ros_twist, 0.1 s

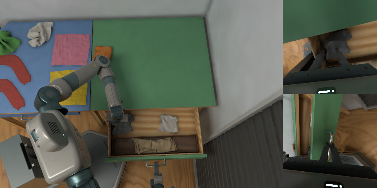R 440 -268 727, 35 71 -61, -26 -56 -79, 12. L 340 82 759, -6 3 -100, 86 -51 -7, 49. Base. Camera 298 -313 2357, 16 30 -94, 88 -47 1

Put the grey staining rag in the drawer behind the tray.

right_twist: {linear: {x: 0.000, y: 0.000, z: 0.000}, angular: {x: 0.00, y: 0.00, z: 0.00}}
right_gripper: {position: 0.006}
left_twist: {linear: {x: 0.044, y: 0.012, z: 0.099}, angular: {x: -0.05, y: -0.08, z: 0.00}}
left_gripper: {position: 0.063}
cmd_vel: {linear: {x: 0.000, y: 0.000}, angular: {z: 0.00}}
